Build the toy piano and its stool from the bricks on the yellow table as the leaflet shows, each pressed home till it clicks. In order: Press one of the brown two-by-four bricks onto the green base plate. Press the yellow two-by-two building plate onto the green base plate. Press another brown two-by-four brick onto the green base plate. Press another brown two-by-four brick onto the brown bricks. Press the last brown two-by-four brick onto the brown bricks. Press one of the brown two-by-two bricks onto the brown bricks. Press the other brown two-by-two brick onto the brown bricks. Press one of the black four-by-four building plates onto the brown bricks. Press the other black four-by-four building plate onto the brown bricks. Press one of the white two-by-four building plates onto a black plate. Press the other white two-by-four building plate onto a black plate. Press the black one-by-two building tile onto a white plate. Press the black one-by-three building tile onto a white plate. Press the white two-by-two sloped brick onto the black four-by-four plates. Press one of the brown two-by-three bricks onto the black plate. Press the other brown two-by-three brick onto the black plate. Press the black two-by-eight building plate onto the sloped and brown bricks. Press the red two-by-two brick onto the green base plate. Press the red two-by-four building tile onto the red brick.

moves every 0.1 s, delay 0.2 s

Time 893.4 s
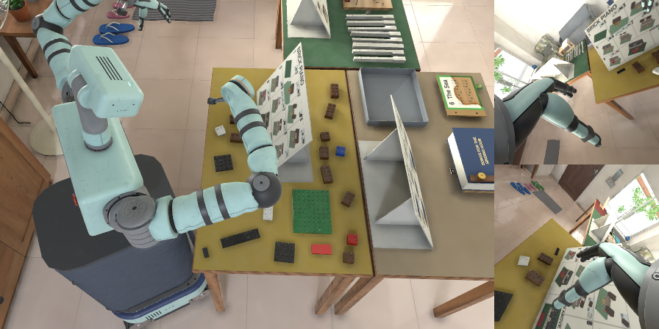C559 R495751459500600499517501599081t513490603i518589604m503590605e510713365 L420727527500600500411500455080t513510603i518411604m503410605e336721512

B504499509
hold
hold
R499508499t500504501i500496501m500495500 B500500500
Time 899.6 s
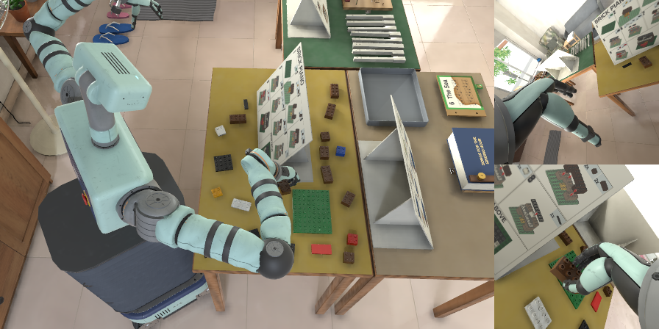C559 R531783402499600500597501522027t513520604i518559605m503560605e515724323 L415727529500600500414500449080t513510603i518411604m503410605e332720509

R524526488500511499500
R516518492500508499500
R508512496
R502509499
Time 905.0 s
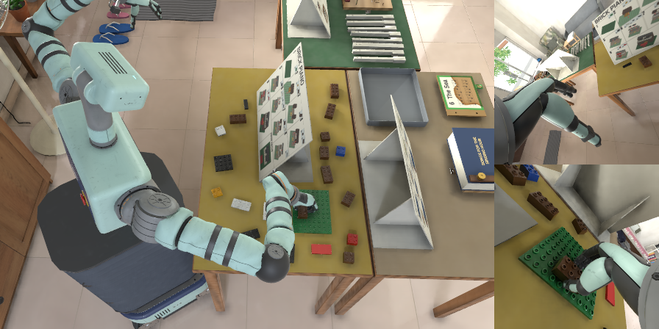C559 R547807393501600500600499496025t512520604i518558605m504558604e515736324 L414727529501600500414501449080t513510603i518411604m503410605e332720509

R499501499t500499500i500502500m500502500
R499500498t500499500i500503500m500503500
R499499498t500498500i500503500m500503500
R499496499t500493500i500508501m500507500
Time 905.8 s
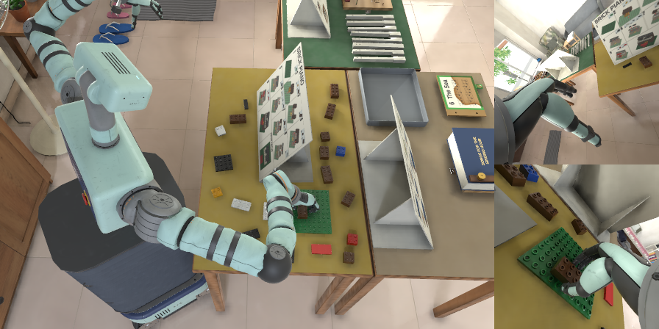C559 R547805393500600500600500496040t512513604i518566605m504566605e515735324 L415727529500600500414500449080t513510603i518411604m503410605e332720509

hold
hold
hold
hold
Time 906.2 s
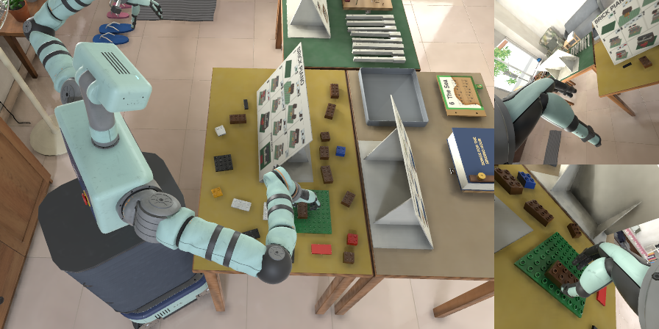C559 R547800393500600500600500496040t512513604i518565605m504565606e515732323 L415727529500600500414500449080t513510603i518411604m503410605e332720509

hold
R499499500
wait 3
Rt500499500i500501500m500500499
Rt500494501i499507501m500492496
Rt500486501i497516501m500480483
Rt500480499i496518499m501474468
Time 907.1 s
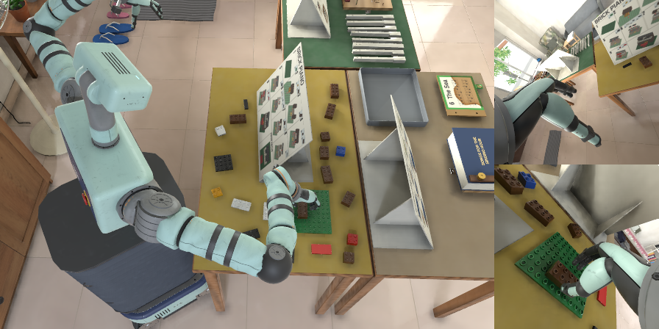C559 R547800393500600500600500496039t513514604i518565605m504565605e515733323 L415727529500600500414500449080t513510603i518411604m503410605e332720509

Rt500482498i496516497m502481464
Rm501491474
Rm500499489
Rm500500495
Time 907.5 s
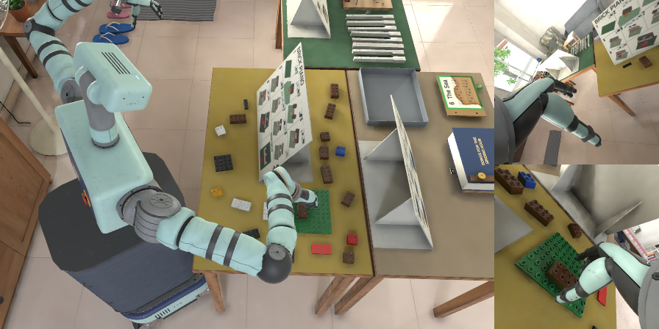C559 R547800393500600500600500496053t512496605i514584605m505539575e515733323 L415727529500600500414500449080t513510603i518411604m503410605e332720509

Ri500501500
hold
hold
R496495500501495500500t500505501i500498501
R493491501501489500500t501509499i500493501
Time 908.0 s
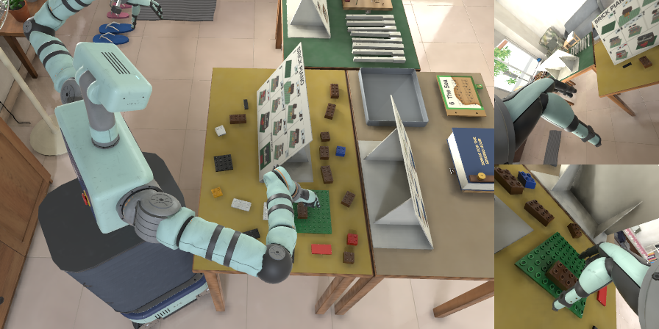C559 R547800393500600500600500496061t512490603i513589604m505537562e515733323 L415727529500600500414500449080t513510603i518411604m503410605e332720509

R488486502501482500500t501513495i500489497
R484482503501476501500t500513488i500489493
R480480504501472502500t500511488i500488487e491482483
R478478505501469502500t500506492i500490489
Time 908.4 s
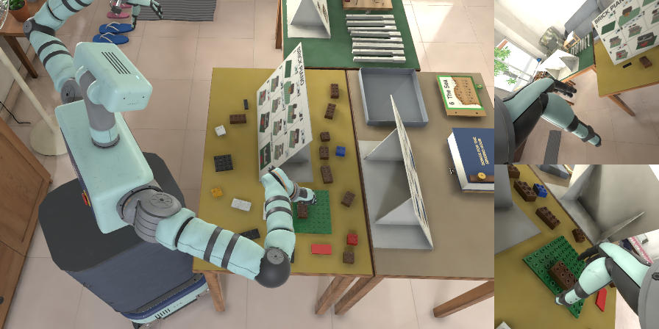C559 R544797394500600501599500512048t513499603i513582605m505537562e513730319 L415727529500600500414500449080t513510603i518411604m503410605e332720509

R476478505501468502500t500505499i500494499
R475477506501468502500t500499499i500500498
R474476506501468502500t500501500i500500499
R472477506501468502500t500509498i501490495m500499498
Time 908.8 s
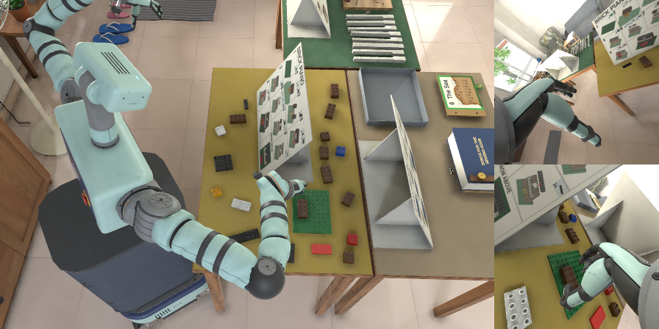C559 R534788396497600501583502555030t513510592i513568593m505537562e509722311 L415727529500600500414500449080t513510603i518411604m503410605e332720509

R470482508500467503500t500499499i500500499m500499500
R468491508500467503500t500503498i500498499
R465501509500468503500t500498499i499504500
R461511510500468503500i500501500
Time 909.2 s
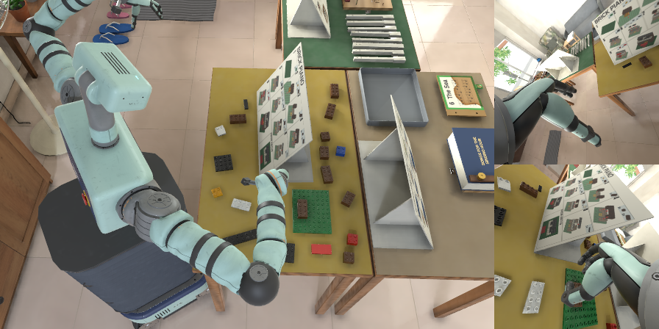C559 R522779399495600499547504588023t513514591i514563591m505536561e506717308 L415727529500600500414500449080t513510603i518411604m503410605e332720509

R456517511499468502500
R452520512499470502500t500499500
R450523512499474502500e516520526
R450525512499479501500
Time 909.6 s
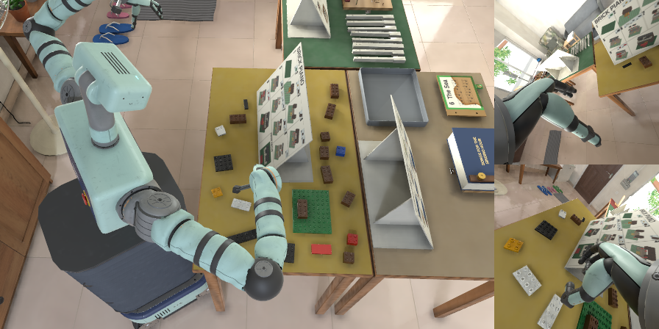C559 R505784404494600495499505600026t513513590i513566591m505536562e509721312 L415727529500600500414500449080t513510603i518411604m503410605e332720509

R454524511500486501500
R460522509500492501500
R471517506500496501500
R481512503
